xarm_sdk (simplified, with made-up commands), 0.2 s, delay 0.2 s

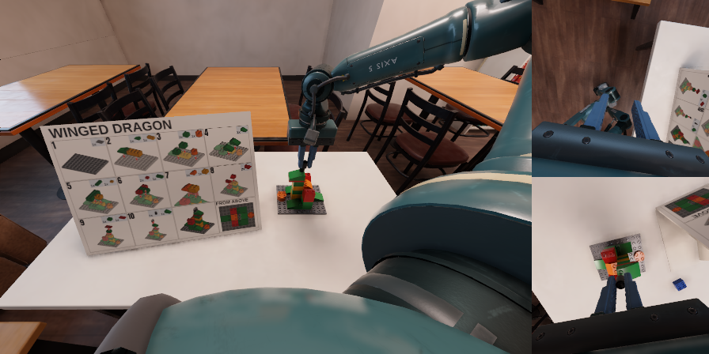R 395 -338 176, 0 0 -100, 50 87 0, 14. L 307 338 246, 0 0 -100, 82 -58 0, 40. Base. Head -30 44. Camera 101 -41 504, 63 -36 -69, -50 -87 0
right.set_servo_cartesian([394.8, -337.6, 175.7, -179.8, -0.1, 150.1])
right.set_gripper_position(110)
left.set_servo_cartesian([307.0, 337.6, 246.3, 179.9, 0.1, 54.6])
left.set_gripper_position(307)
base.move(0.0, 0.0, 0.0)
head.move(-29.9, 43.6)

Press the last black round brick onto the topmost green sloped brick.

right.set_servo_cartesian([396.0, -338.3, 156.4, -179.9, -0.1, 150.1])
right.set_gripper_position(0)
left.set_servo_cartesian([307.2, 337.4, 246.2, 179.9, 0.1, 54.6])
base.move(-0.1, -0.2, 0.0)
head.move(-29.8, 43.6)
